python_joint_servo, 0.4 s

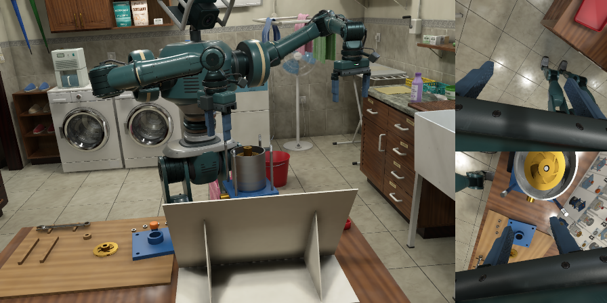R joints 97 29 -84 94 -83 98 136, 467 -102 1141, 0 0 -100, 94 34 0, 57. L joints -18 116 21 105 114 -85 23, 395 406 1168, 0 0 -100, 0 -100 0, 110. Torso joints 490. Base. Camera 1488 -484 1463, -88 35 -33, 39 92 -6
right.servo_j([1.693, 0.514, -1.471, 1.647, -1.449, 1.719, 2.372])
right.gripper.move(0.057)
left.servo_j([-0.317, 2.022, 0.372, 1.832, 1.990, -1.483, 0.398])
left.gripper.move(0.110)
torso.move(0.490)
base.move(0.000, 0.000, 0.000)

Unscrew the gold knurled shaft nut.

right.servo_j([1.685, 0.293, -1.491, 1.467, -1.466, 1.686, 2.602])
left.servo_j([-0.317, 2.023, 0.373, 1.833, 1.991, -1.483, 0.399])
